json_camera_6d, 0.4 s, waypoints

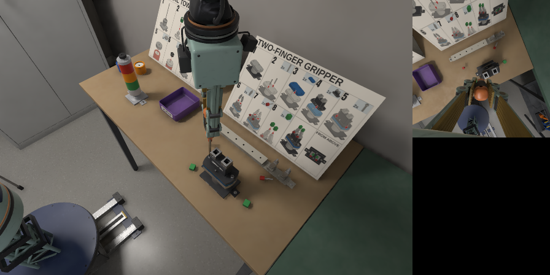R 12 -36 578, 2 61 79, 17 78 -60, 31. Base. Camera 687, -1 -60 -80
{"arm": {"position": [0.012, -0.036, 0.578], "rotation": [0.985, -0.145, 0.092, 0.171, 0.781, -0.600], "gripper": 0.031}, "base": [0.000, 0.000, 0.000]}

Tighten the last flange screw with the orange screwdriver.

{"arm": {"position": [0.012, -0.038, 0.578], "rotation": [0.674, -0.599, 0.433, 0.738, 0.527, -0.422], "gripper": 0.000}, "base": [0.000, 0.000, 0.000]}
